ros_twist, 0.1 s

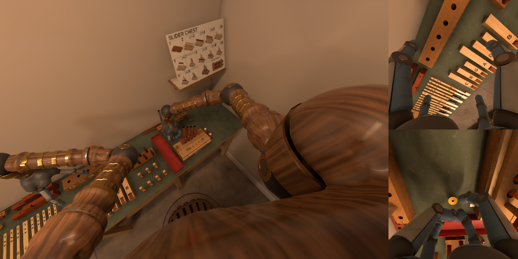R 664 -99 808, -6 4 -100, -84 53 7, 0, tips 0 19 154, 30 0 179, 0 27 179, -30 0 179. L 536 542 980, 0 0 -100, 0 -100 0, 195, tips 0 110 179, 110 0 179, 0 -110 179, -110 0 179. Base. Head -25 56. Camera 103 -30 1715, 50 -24 -83, -42 -91 0

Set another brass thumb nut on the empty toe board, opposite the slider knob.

right_twist: {linear: {x: 0.004, y: -0.002, z: -0.034}, angular: {x: 0.00, y: 0.00, z: 0.00}}
right_gripper: {position: 0.000}
right_thumb: {thumb_x: 0.000, thumb_y: 0.000, thumb_z: 0.000}
right_index: {index_x: 0.000, index_y: 0.000, index_z: 0.000}
right_middle: {middle_x: 0.000, middle_y: 0.000, middle_z: 0.000}
right_ring: {ring_x: 0.000, ring_y: 0.000, ring_z: 0.000}
left_twist: {linear: {x: 0.000, y: 0.000, z: 0.000}, angular: {x: 0.00, y: 0.00, z: 0.00}}
left_gripper: {position: 0.195}
left_thumb: {thumb_x: 0.000, thumb_y: 0.000, thumb_z: 0.000}
left_index: {index_x: 0.000, index_y: 0.000, index_z: 0.000}
left_middle: {middle_x: 0.000, middle_y: 0.000, middle_z: 0.000}
left_ring: {ring_x: 0.000, ring_y: 0.000, ring_z: 0.000}
cmd_vel: {linear: {x: 0.000, y: 0.000}, angular: {z: 0.00}}
head: {pan: 0.00, tilt: 0.00}
